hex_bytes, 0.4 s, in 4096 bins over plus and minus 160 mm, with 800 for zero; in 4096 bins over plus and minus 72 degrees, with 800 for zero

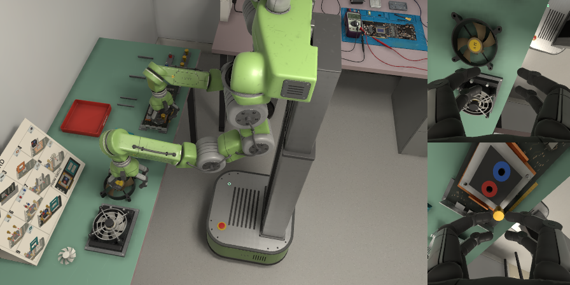R -212 1254 1014, 4 100 -6, 86 0 51, 19, tips 19 -18 131, 18 18 131, -18 17 131, -18 -18 130. L -301 1180 659, 0 100 0, 100 0 6, 61, tips 18 38 141, 18 -38 140, -18 -39 140, -18 39 140. Base. Camera 1295, 0 82 58, 100 0 0

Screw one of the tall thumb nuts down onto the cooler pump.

8548B37FB795802292D9280080080080080080080080080080080080080080080080080080083A800800800800800800800800800800800800800800800
